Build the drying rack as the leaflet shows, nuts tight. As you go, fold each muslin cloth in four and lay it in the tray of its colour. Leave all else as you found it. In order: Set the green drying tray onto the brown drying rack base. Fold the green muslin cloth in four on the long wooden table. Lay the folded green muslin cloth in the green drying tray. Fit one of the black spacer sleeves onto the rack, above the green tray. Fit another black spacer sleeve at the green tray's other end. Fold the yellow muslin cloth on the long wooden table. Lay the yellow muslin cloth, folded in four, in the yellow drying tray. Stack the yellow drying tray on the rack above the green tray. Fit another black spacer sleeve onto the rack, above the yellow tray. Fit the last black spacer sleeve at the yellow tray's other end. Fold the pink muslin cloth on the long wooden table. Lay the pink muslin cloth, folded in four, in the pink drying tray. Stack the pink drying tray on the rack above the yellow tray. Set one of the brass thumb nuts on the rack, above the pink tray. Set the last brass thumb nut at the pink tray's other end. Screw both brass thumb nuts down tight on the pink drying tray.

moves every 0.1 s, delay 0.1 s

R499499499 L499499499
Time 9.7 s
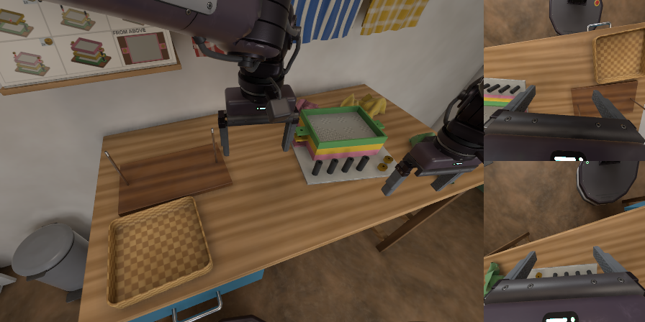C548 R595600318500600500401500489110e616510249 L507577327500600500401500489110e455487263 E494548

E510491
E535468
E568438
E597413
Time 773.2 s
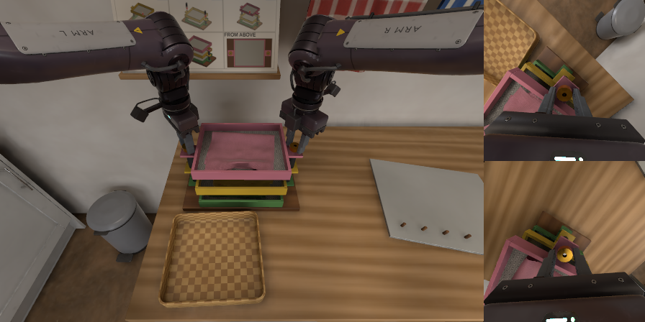C547 R538604359500600500560500420033e576515295 L462604358500600500440500580033e421519296 E500547

hold
hold
R500500499501503500500 L500499499500503500500
R500500499501518500500 L500499499500518500500
R500500499500533500500 L501499499500533500500
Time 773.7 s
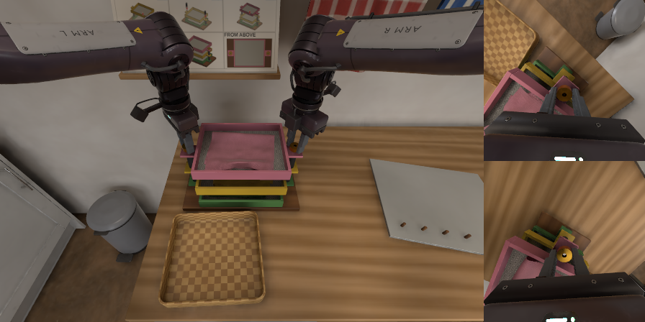C547 R538604359500600501558500419028e576515295 L462604358500600500442500581029e421519296 E500547

R500500499500540500500 L501499499500540500500e508491498
R500500499500541501500 L500499499500541500500
R500500499500541501500e500508504 L500499499500541500500
R500500499500541501500e497503503 L500499499500541500500e505498500
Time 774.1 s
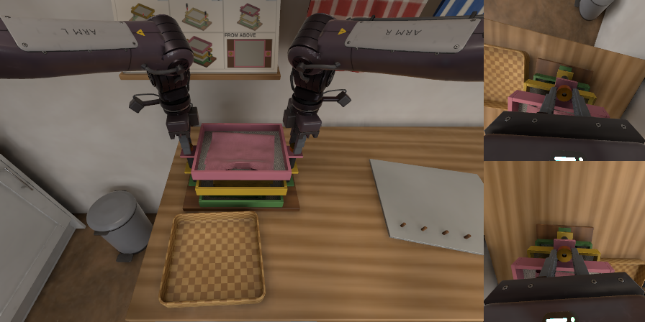C547 R538604359500600501507501400027e578519297 L462604359500600500493500600029e423516295 E500547

R500500499500541500500 L500499498501542500500
R500500499500539500500e496502502 L500499498501539500500e501502502
R500500499500524501500 L500499498500524500500
R500500499500508500500
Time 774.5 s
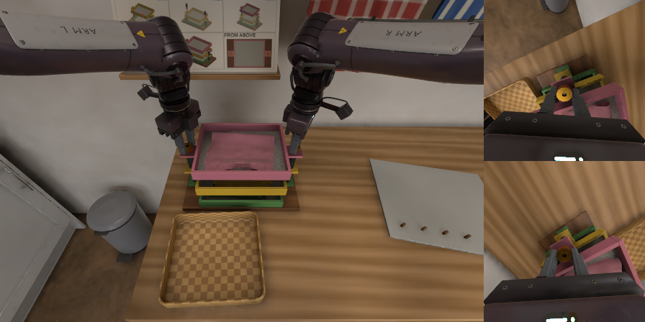C547 R538604359500600500448500415027e578519297 L461604358500600500552500585029e423515294 E500547

L500499498500501500500
hold
R500500499500500500510 L500499499500500500510
R500500499500500500506 L500499499500500500504
hold
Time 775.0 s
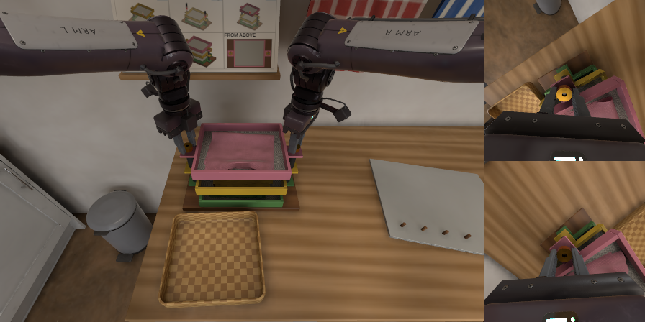C547 R538604359500600500442500419027e578519297 L462604358500600500558500581029e424515294 E500547

hold
hold
L500499498
R500499498500497500500 L500499498500497500500
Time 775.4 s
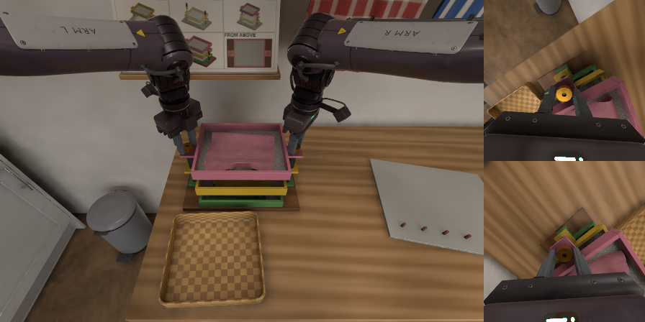C547 R538604359500600500442500419033e578519297 L462604359500600500558500581033e424515294 E500547

R500499499500482500500 L500499498500482500500
R500499499501467500500e493492498 L500500498500467500500
R500499499501460500500 L500500499500460500500
R500499498500459500500 L500500499500459500500
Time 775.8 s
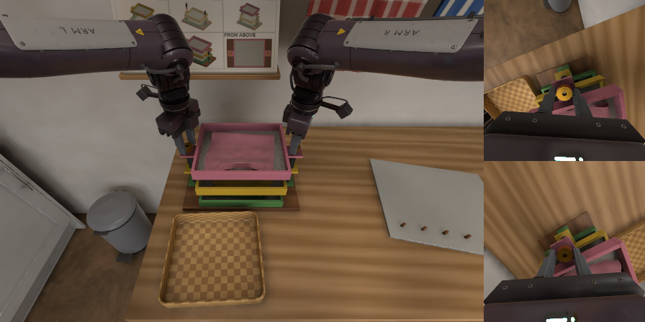C547 R538604359500600501465501406033e577517296 L462604358500600500535500594033e422516295 E500547

R500499498500459500500 L500500499500459500500e501508505
R500499499500459500500e495499501 L500500499500459500500e503503502
R500499499500459500500 L500499498500459500500
R500500498500462500500e497504503 L500499498500462500500e504501502
